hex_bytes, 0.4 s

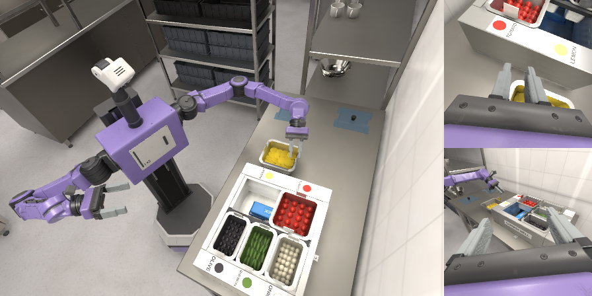R -431 691 395, 97 16 20, 23 -19 -96, 94. L 187 913 668, -18 59 -79, -97 1 22, 26. Base. Camera 1072, -12 77 63, 99 15 0

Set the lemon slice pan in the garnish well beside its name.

8008008008008008000005C17986E86557F794DB99800800800
